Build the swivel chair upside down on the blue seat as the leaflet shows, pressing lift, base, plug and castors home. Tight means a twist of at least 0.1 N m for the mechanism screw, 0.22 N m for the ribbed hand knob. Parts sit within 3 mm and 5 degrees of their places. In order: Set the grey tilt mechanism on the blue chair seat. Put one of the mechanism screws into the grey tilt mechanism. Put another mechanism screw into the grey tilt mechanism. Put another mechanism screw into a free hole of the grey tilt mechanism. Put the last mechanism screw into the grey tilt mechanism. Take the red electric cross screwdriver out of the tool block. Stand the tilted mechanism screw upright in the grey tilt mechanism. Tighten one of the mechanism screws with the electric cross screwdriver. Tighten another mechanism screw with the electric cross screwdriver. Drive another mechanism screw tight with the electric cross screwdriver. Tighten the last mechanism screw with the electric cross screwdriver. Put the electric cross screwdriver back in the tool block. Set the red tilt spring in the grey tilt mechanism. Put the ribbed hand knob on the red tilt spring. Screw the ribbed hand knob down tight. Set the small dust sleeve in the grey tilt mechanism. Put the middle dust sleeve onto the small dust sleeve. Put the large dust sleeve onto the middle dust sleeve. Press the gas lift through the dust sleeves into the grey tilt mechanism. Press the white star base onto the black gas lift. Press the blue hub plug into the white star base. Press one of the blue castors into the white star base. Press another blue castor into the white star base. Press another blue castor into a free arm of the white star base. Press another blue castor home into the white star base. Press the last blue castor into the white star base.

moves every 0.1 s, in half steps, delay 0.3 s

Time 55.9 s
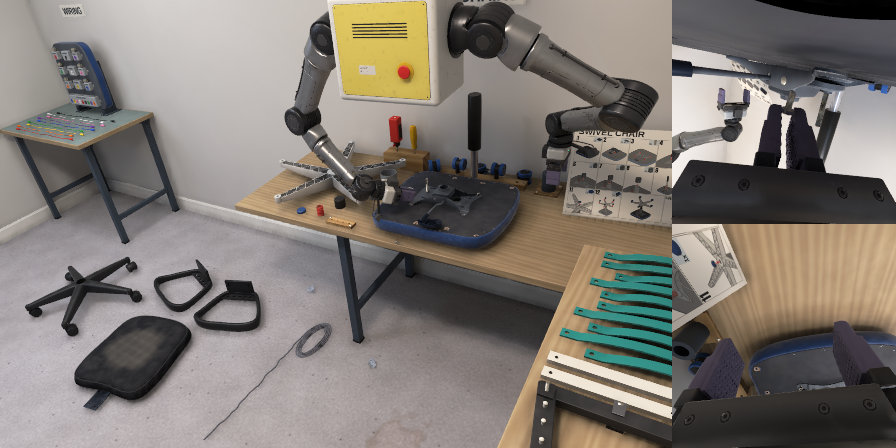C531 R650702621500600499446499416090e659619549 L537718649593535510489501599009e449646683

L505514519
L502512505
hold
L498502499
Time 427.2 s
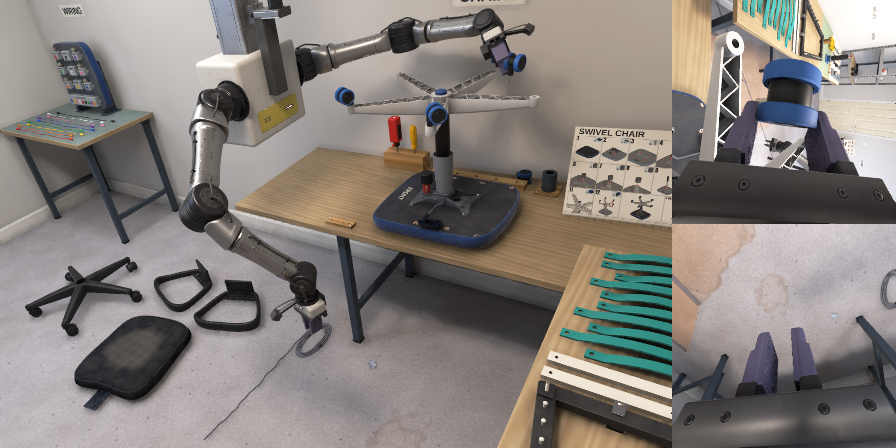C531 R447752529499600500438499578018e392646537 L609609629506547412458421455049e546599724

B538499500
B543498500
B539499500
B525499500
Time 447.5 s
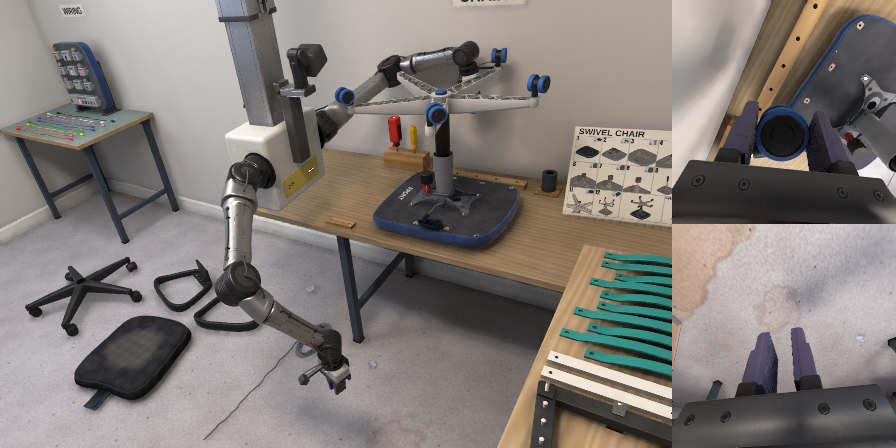C531 R457810522499600500438499578018e401705530 L604659713517598496475500403049e536637764

L488378493496500483500e482448480
L485380494494500483500e480450479
L487400495495500485500
L491428496498500488500
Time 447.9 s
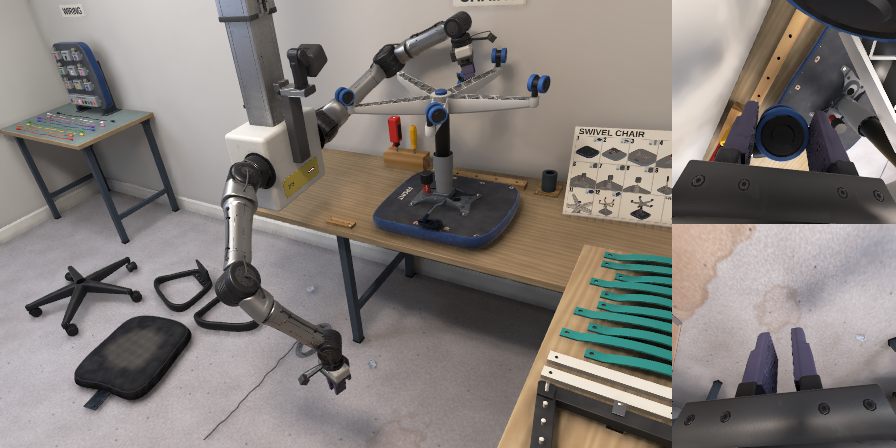C531 R457810522499600500438499578018e401705530 L601632712524597493476499403049e533625760

L496460499
L498486499499500497500
hold
hold
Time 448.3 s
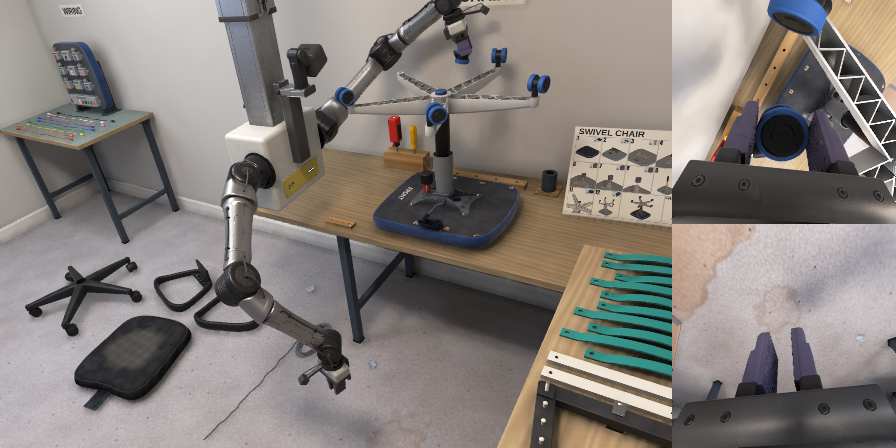C531 R457810522499600500438499578018e401705530 L599615711533594491476499403049e530618756

hold
B496500500
B487500500
B475501500
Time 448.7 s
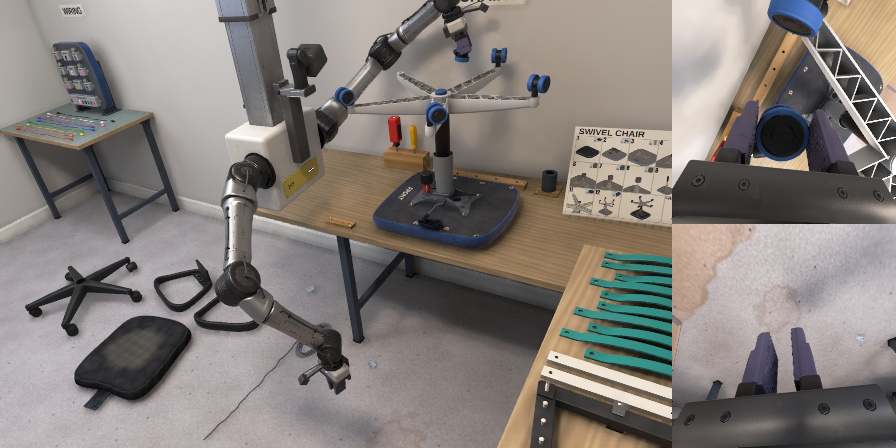C531 R457810522499600500438499578018e401705530 L598615711533594491476499403049e530619756

B464502500
B455501500
B448501500
B442502500
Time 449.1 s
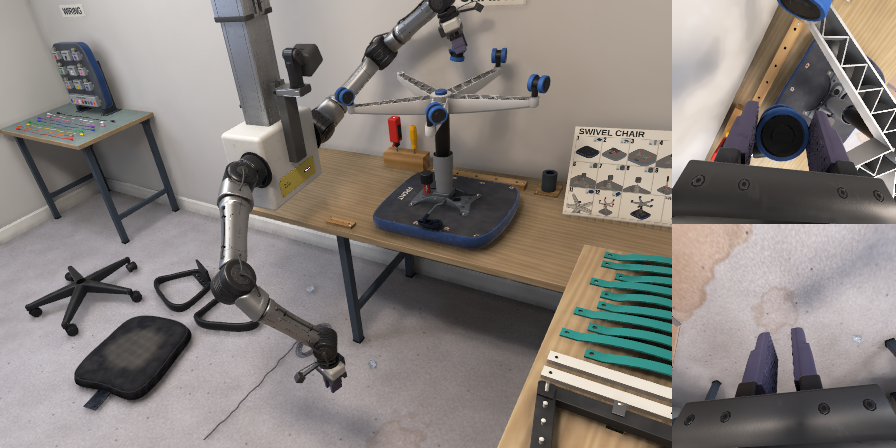C531 R450810527499600500438499578018e393705536 L591615716533594491476499403049e522619761

B438502500
B435502500
B435502500
B436502500
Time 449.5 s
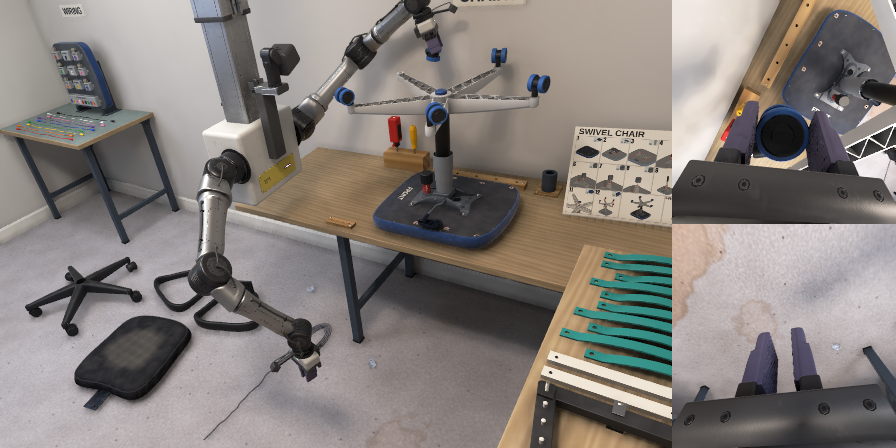C531 R428810541499600500438499578018e372705550 L570615730533594491476499403049e501619775

B440502500
B446502500
B453502500
B461501500
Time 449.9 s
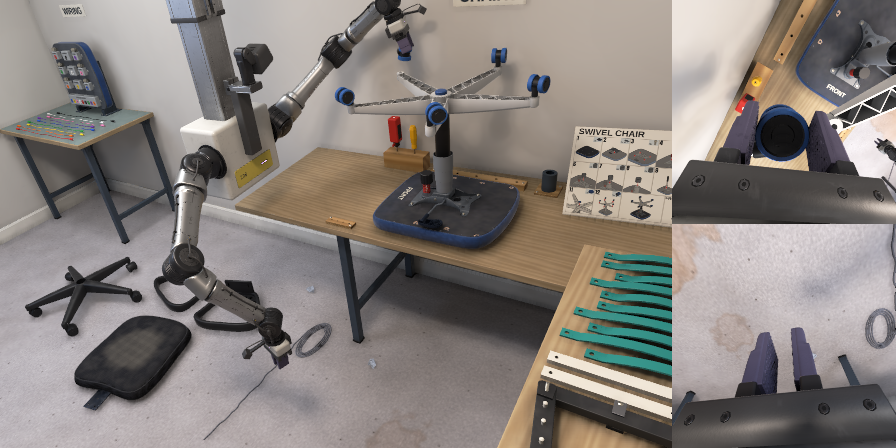C531 R404810558499600500438499578018e349705565 L546615746533594491476499403049e477619791

B471501500
B481501500
B492500500
hold
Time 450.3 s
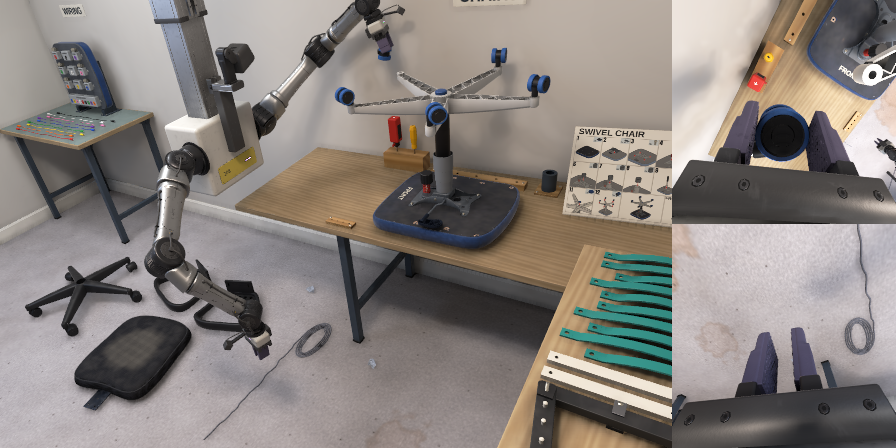C531 R388811568499600500438499578018e334705575 L531616757533594491476499403049e463619801

hold
L509496488494492489500 B499500500
L514494482486484477500
L516492476478476468500
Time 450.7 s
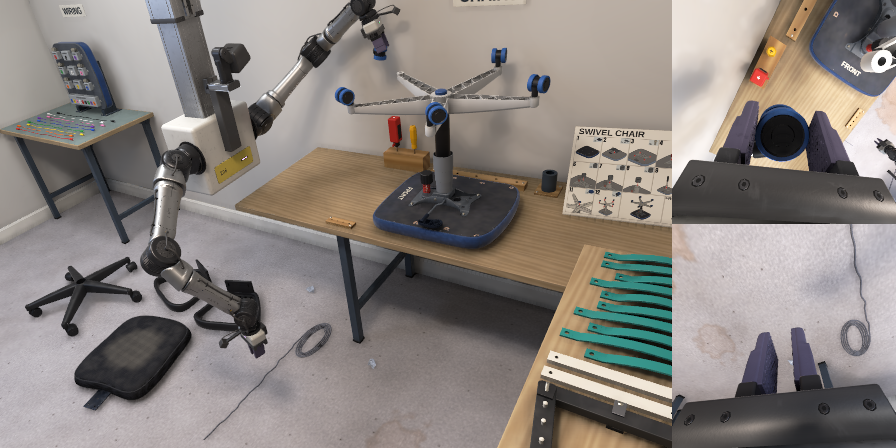C531 R388810568500600500438499578018e333705576 L530615757533594491476499403049e461619802

L523488470473470461500
L524484467470468458500
L521484470469468460500e493512523
L516484472468468461500e493508519
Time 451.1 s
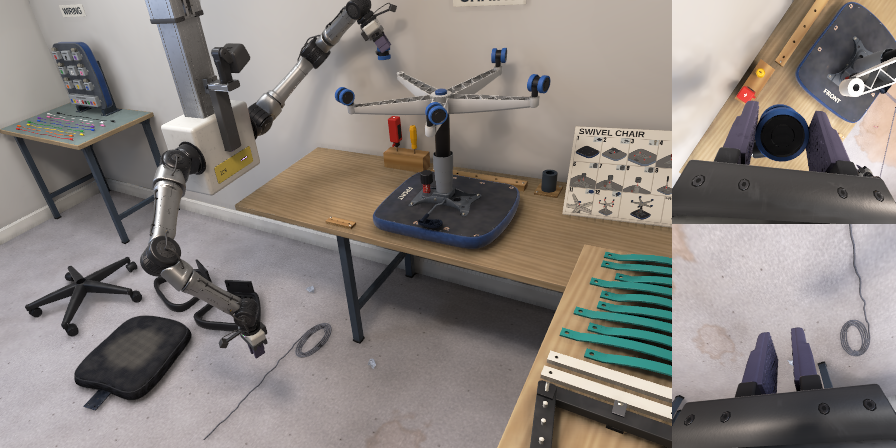C531 R387811569499600500438499578018e332705577 L533613752556582485492488401049e460621807

L512486477465468462500e497510514
L509488478465468462500
L509488478465468462500
L509490478465470462500
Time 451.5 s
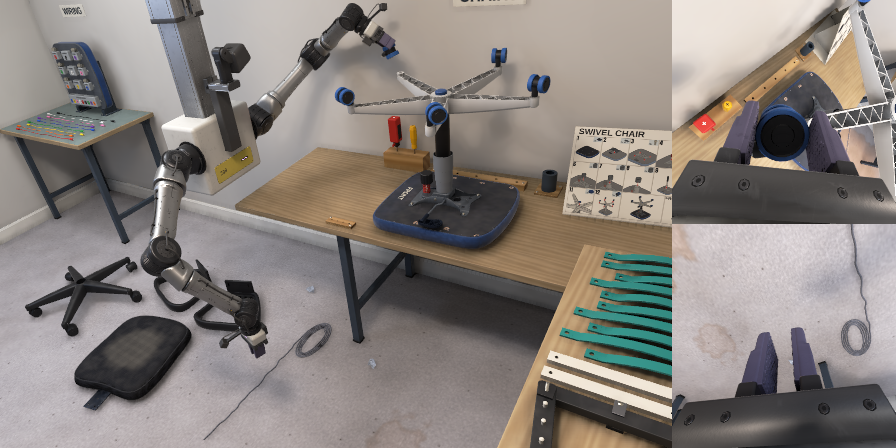C531 R387810569499600500438499578018e332705577 L537610746581557485509464407049e459624811

L508494480465470462500
L506498479464470462500e512504487
L503500475462472461500e514500480
L502502473462474461500e521500470
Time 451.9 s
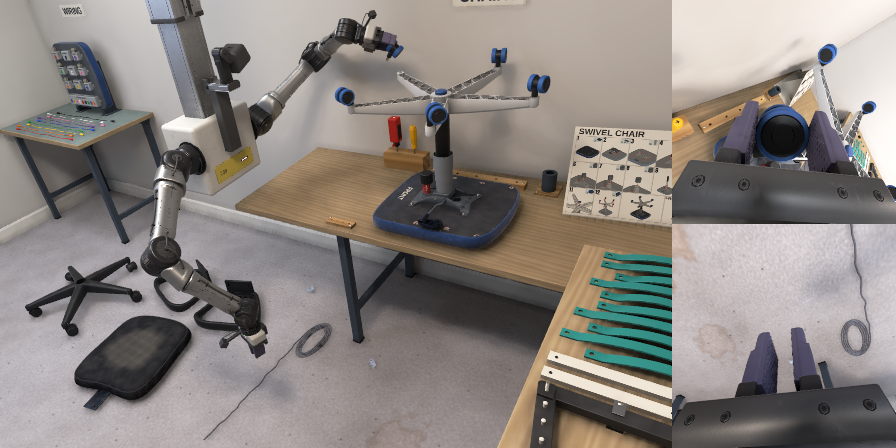C531 R388810569499600500438499578018e332705577 L539608740597525497514435426049e461626811

L502506468462474461500e525500460
L500512468458476464500e527502453
L497516471457478468500e533512451
L496516477462482476500e532522457
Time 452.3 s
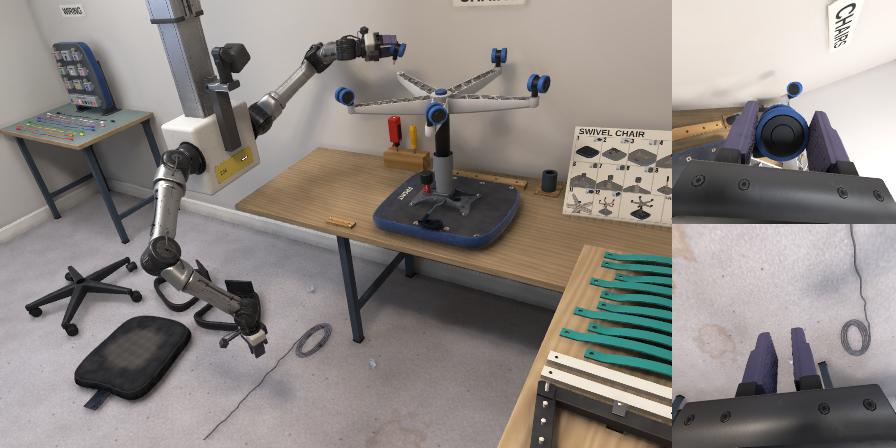C531 R387810569499600500438499578018e332705577 L539609735599500511506415447049e465626804

L497514486471488486500
L499508493484494491500
L498502499
hold
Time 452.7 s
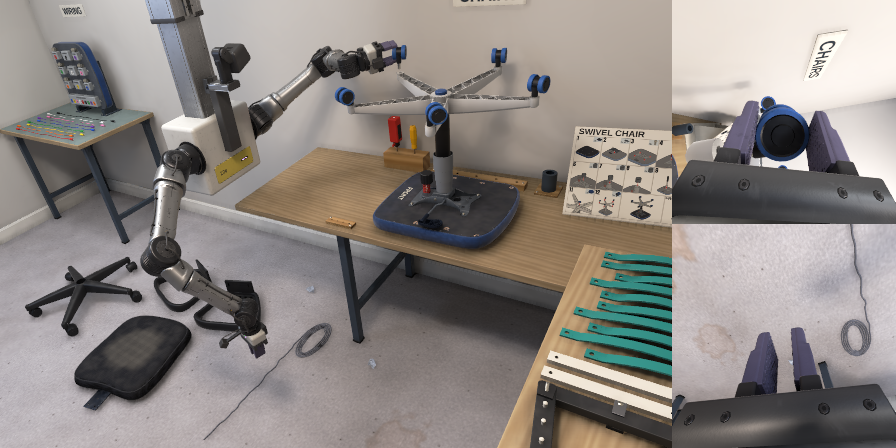C531 R388810569499600500438499578018e332705577 L538612729596487527494404474049e471630795

hold
L505502509
L507506516499500502500
L504510512
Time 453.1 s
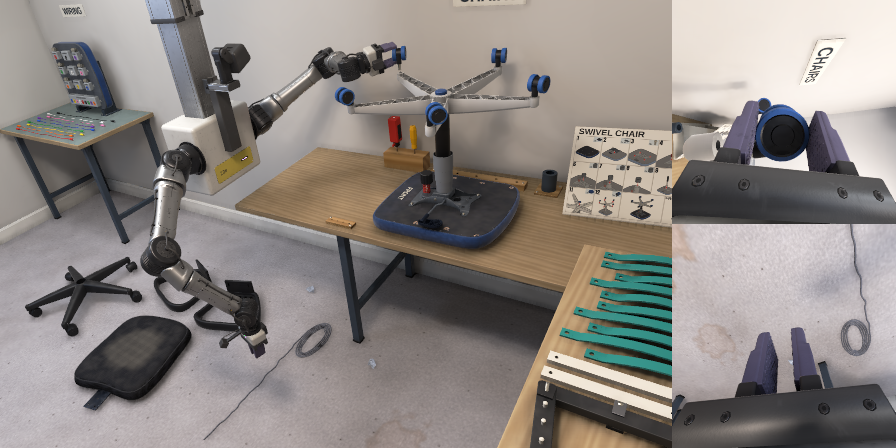C531 R387810569499600500438499578018e332705577 L538613729595487527494403475049e471630795

L502510505
L501506503e506512502
hold
hold
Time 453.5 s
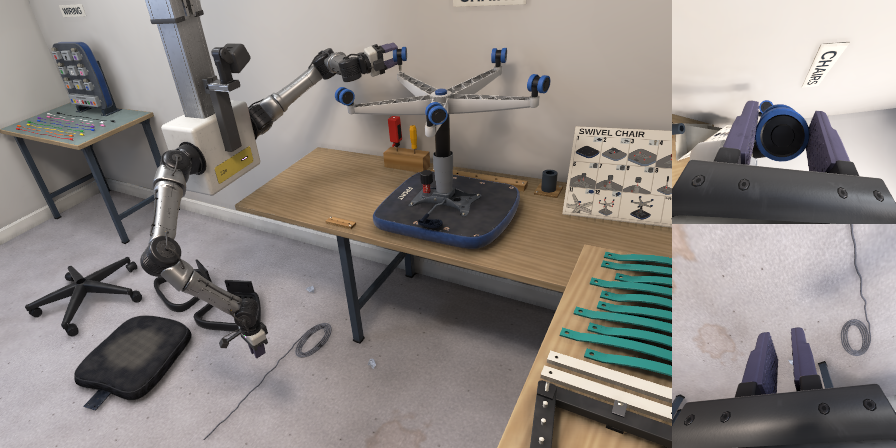C531 R387810569499600500438499578018e332705577 L539615732595487527494403475049e471631797

hold
L500500500
L500502500
L501504498
L500508500
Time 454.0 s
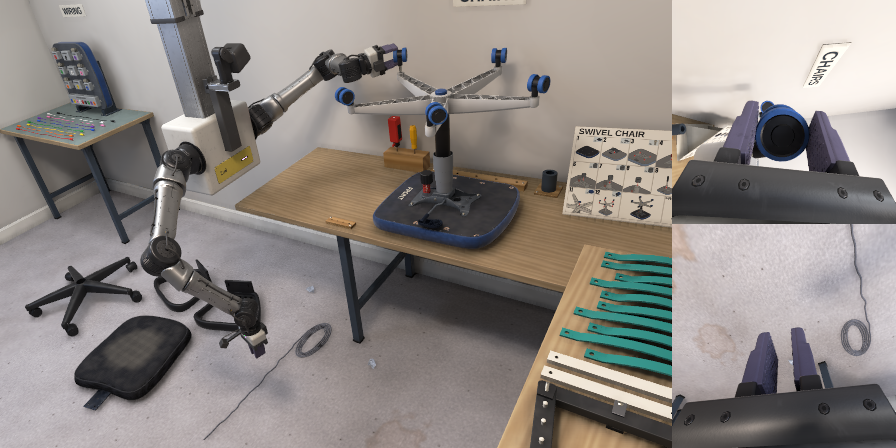C531 R387810569499600500438499578018e332705577 L539615732595487527494403475049e472633797

L500510500
L500510500
L500510500
L500510500501500498500
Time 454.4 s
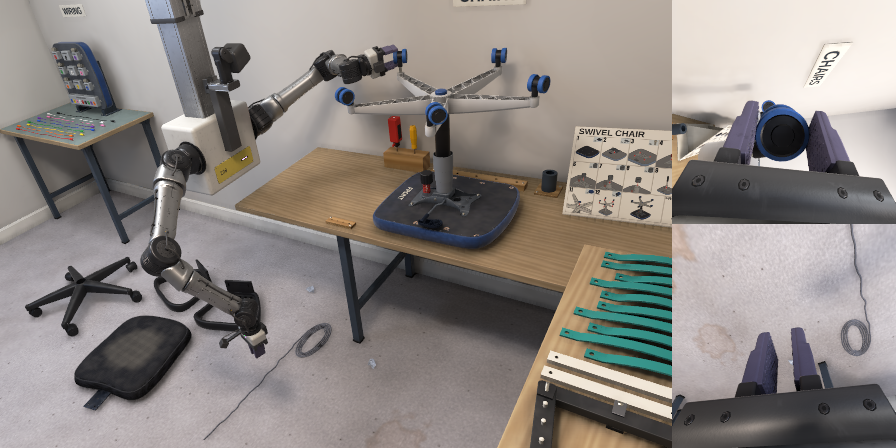C531 R388810569499600500438499578018e332705577 L539616732595487527494403475049e472633797

L500510500
L500510500
L500510500
L500510500e506516500
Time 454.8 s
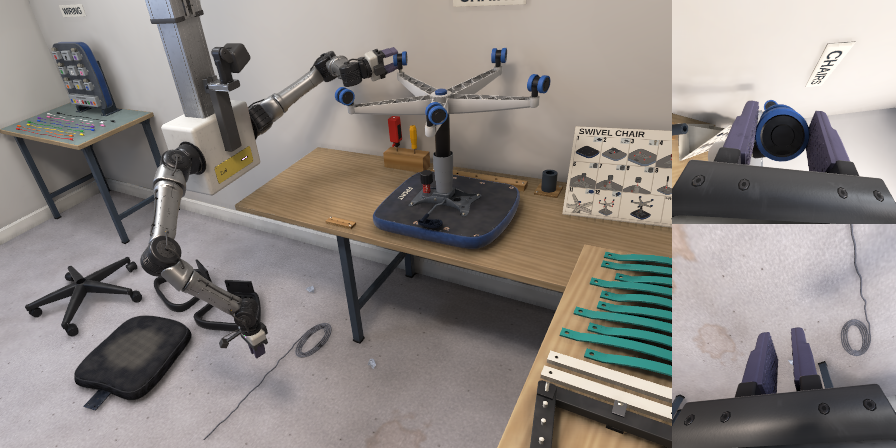C531 R387810569499600500438499578018e332705577 L539619732595487527494403475049e473635797

L500510500e509520499
L500508500
L501508498
L500500500500500500500
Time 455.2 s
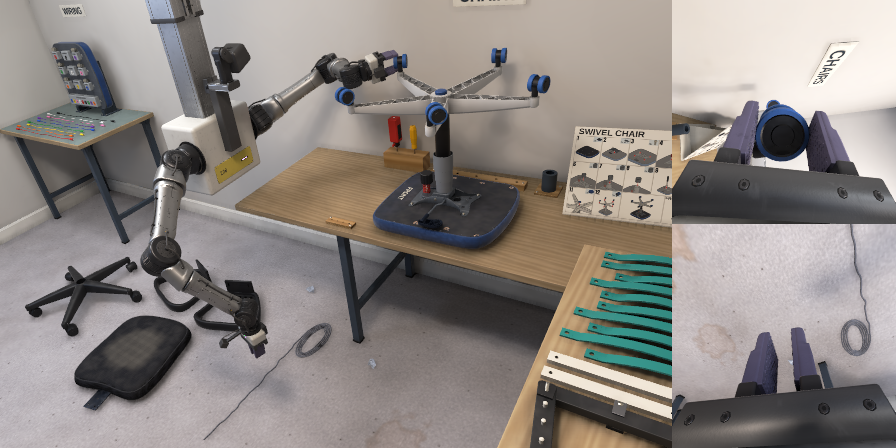C531 R387810569499600500438499578018e332705577 L539621732595487527494403475049e474637798

hold
hold
hold
hold
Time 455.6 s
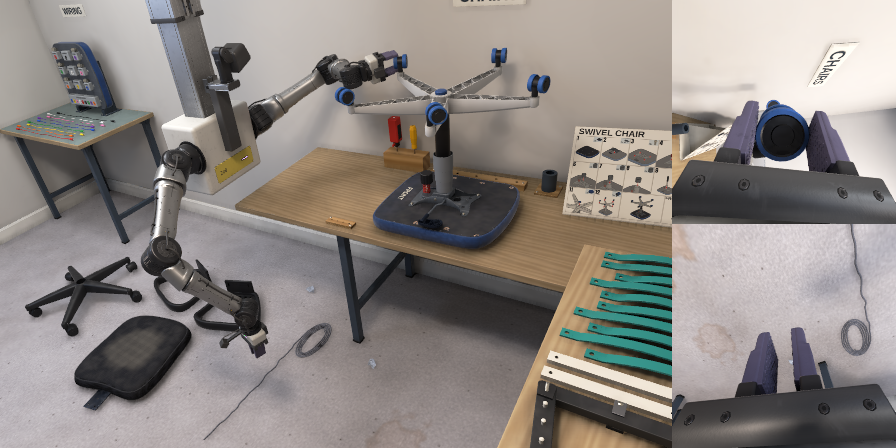C531 R388810569499600500438499578018e332705577 L539621732595487527493403475049e474638798

hold
L501502498
L501506498
L501512498
L500518500
L503522499
L503522499
